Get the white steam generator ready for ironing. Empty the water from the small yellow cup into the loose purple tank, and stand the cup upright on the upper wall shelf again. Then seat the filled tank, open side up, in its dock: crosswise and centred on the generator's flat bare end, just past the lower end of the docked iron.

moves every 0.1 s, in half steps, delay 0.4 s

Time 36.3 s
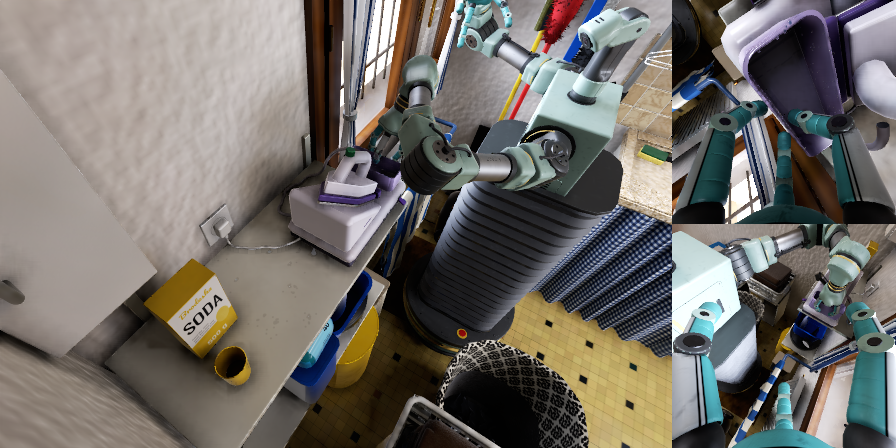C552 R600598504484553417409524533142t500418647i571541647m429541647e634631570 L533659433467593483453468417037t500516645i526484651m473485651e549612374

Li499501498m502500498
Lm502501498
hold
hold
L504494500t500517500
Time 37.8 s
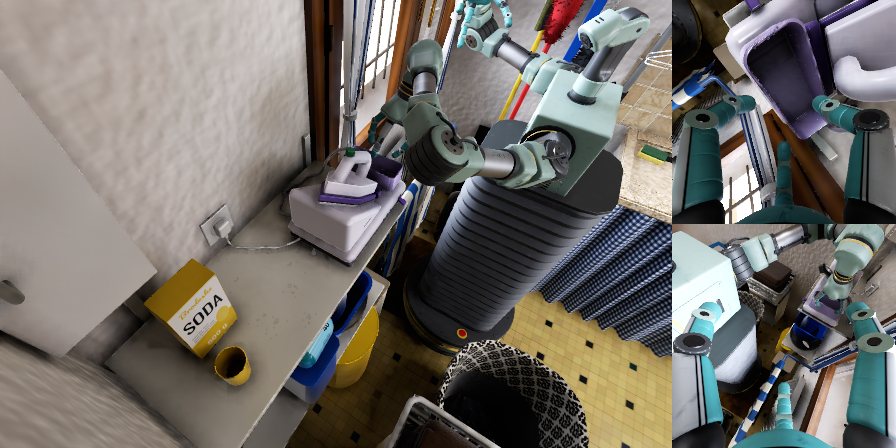C552 R600598504484553417409524533142t500418647i571541647m429541647e634631570 L534647434467593483453469417074t500545647i539478647m461478647e552604375

hold
hold
hold
hold
hold
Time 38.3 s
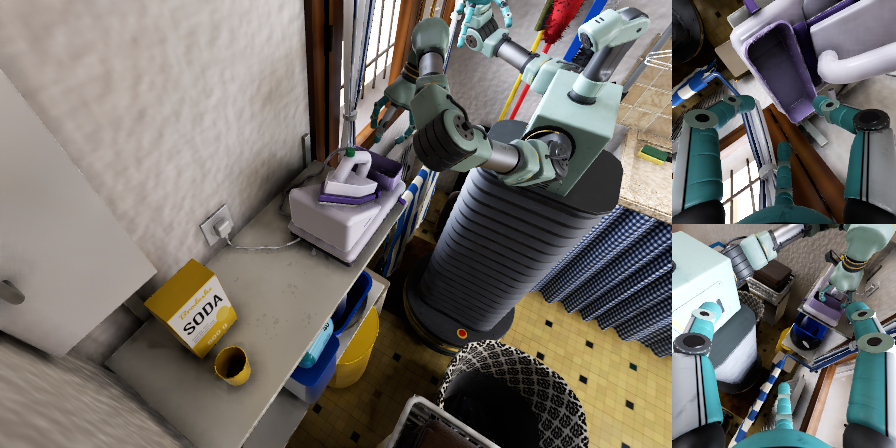C552 R600598504484553417409524533142t500418647i571541647m429541647e634631570 L535639436467593483453468418074t500545647i539478647m461478647e553599377

hold
hold
hold
hold
hold
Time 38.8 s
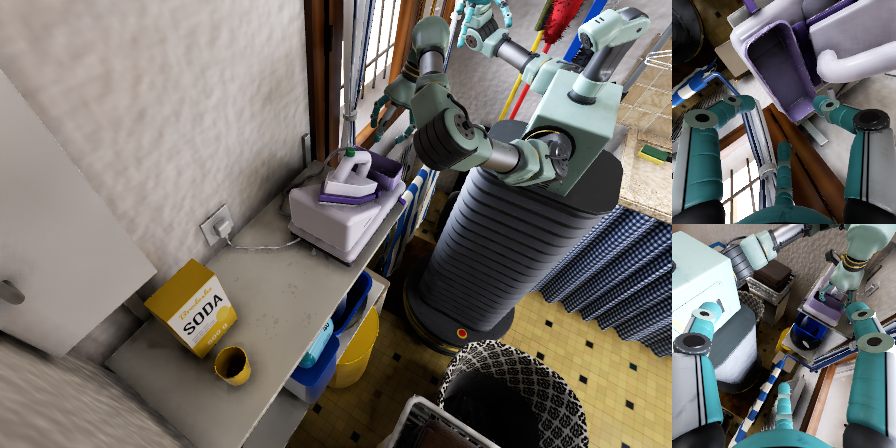C552 R600598504484553417409524533142t500418647i571541647m429541647e634631570 L535639436467593483453468417074t500545647i539478647m461478647e553599377

hold
hold
hold
hold
hold
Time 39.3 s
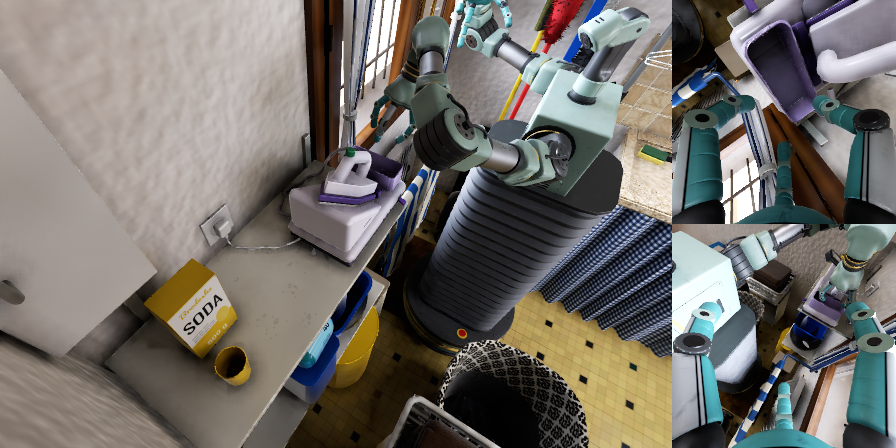C552 R600598504484553417409524533142t500418647i571541647m429541647e634631570 L535639436467593483453468417074t500545647i539478647m461478647e553599377

hold
hold
hold
hold
hold
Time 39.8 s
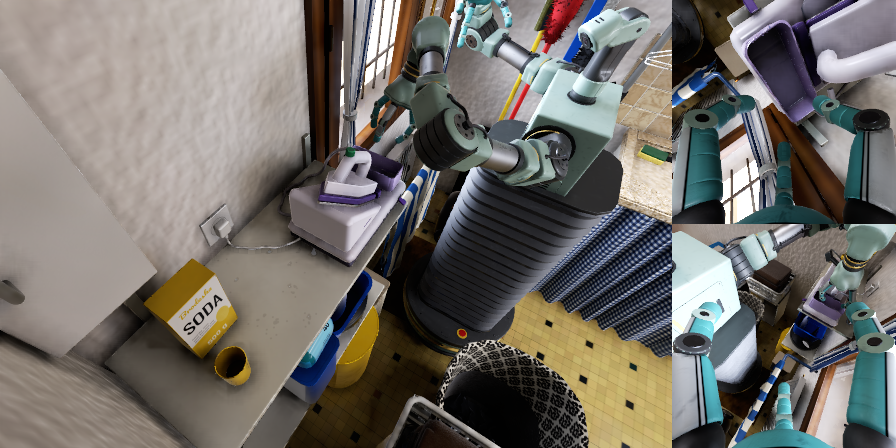C552 R600598504484553417409524533142t500418647i571541647m429541647e634631570 L535639436467593483453468417074t500545647i539478647m461478647e553599377

done
